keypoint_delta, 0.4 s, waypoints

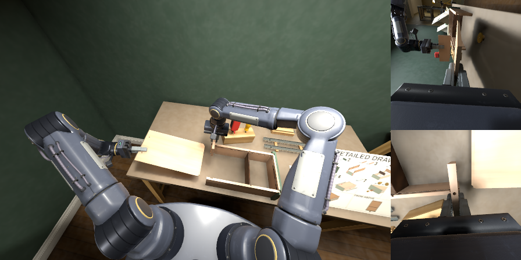R 100 623 437, 1 100 2, -98 0 20, 12. L -261 649 388, 99 17 4, -17 99 3, 6. Base. Camera 1583, 0 78 63, 100 0 0

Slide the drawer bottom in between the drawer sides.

R473502395489500501512500496 L500501500501491500499503500 B500500500
